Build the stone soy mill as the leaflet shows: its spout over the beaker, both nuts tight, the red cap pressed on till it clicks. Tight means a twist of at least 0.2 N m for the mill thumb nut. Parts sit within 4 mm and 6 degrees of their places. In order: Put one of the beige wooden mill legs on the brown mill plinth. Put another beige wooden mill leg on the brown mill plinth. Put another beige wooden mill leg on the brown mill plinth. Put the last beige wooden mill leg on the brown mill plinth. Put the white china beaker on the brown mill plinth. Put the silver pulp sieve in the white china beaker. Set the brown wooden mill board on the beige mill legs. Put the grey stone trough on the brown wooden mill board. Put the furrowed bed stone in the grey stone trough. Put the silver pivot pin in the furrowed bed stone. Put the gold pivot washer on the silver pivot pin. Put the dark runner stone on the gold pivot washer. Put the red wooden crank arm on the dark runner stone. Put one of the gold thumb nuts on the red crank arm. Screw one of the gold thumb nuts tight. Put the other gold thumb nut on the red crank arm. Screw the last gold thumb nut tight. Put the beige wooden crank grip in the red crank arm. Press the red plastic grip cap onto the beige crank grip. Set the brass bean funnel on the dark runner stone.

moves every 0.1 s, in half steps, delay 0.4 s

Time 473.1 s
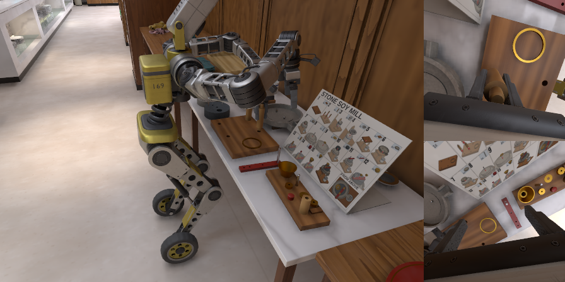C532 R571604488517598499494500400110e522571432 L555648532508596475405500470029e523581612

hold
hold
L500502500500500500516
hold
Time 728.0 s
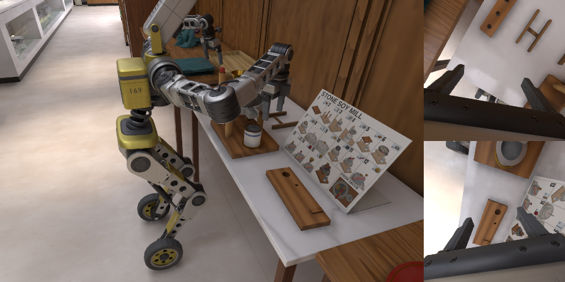C532 R552612473500600501568500574084e505578423 L502612634520597516561500421110e429569661

hold
hold
hold
hold
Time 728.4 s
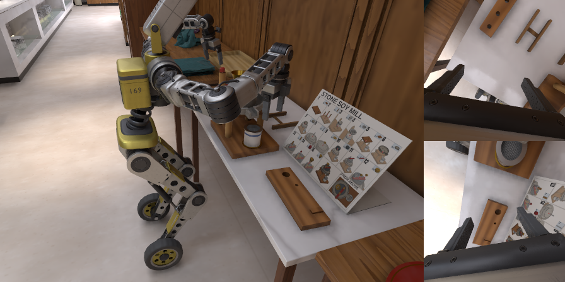C532 R552612473500600501568500574084e505578423 L502612634520597516561500421110e429569661

done
